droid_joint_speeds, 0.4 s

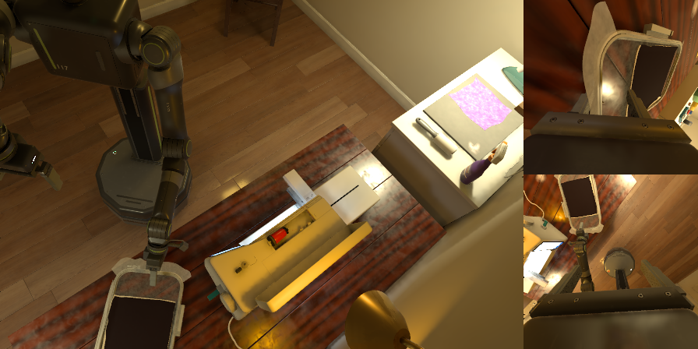R joints 120 -9 6 -152 116 -145, 596 95 638, 0 0 -100, 0 -100 0, 110. L joints 22 11 62 12 -47 -90, 647 304 36, 59 0 -81, 81 0 59, 60. Torso joints 821. Camera 873 527 1371, -47 7 -88, -13 98 14

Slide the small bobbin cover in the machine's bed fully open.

[0.00, 0.00, 0.01, 0.00, 0.00, 0.00, 0.00, -0.23, -0.02, 0.37, -0.04, -0.21, 0.03, 0.46, 0.000]
